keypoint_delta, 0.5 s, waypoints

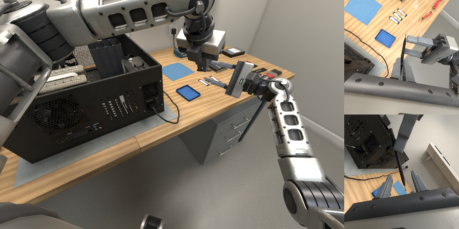R 143 244 455, -84 0 55, 22 -92 33, 50. L 98 203 412, 28 87 42, 83 0 -55, 7. Camera 409, 0 72 70, 100 0 0

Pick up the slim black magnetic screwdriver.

R487499509512456518489547484 L501501500493499504505499496
